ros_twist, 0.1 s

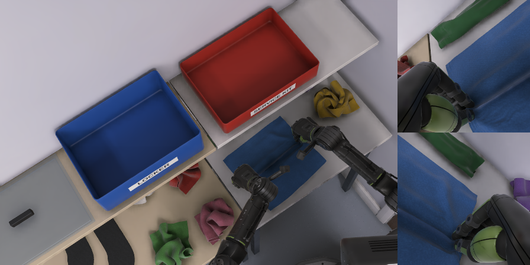R 556 -230 17, 1 1 -100, 100 6 1, 0, tips 14 42 125, 23 51 126, 2 50 126, -13 47 122, -28 49 109. L 536 11 17, 0 0 -100, -100 -7 0, 0, tips 14 -38 125, 21 -50 126, 4 -48 125, -13 -47 122, -27 -49 109. Base. Camera 50 321 1932, 36 -13 -92, -55 -83 -10

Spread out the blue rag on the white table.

right_twist: {linear: {x: 0.001, y: -0.002, z: 0.090}, angular: {x: 0.00, y: 0.00, z: 0.00}}
right_gripper: {position: 0.000}
right_thumb: {thumb_x: 0.000, thumb_y: 0.000, thumb_z: 0.000}
right_index: {index_x: 0.000, index_y: 0.000, index_z: 0.000}
right_middle: {middle_x: 0.000, middle_y: 0.000, middle_z: 0.000}
right_ring: {ring_x: 0.000, ring_y: 0.000, ring_z: 0.000}
right_little: {little_x: 0.000, little_y: 0.000, little_z: 0.000}
left_twist: {linear: {x: 0.001, y: 0.002, z: 0.081}, angular: {x: 0.00, y: 0.00, z: 0.00}}
left_gripper: {position: 0.000}
left_thumb: {thumb_x: 0.000, thumb_y: 0.000, thumb_z: 0.000}
left_index: {index_x: 0.000, index_y: 0.000, index_z: 0.000}
left_middle: {middle_x: 0.000, middle_y: 0.000, middle_z: 0.000}
left_ring: {ring_x: 0.000, ring_y: 0.000, ring_z: 0.000}
left_little: {little_x: 0.000, little_y: 0.000, little_z: 0.000}
cmd_vel: {linear: {x: 0.000, y: 0.000}, angular: {z: 0.00}}
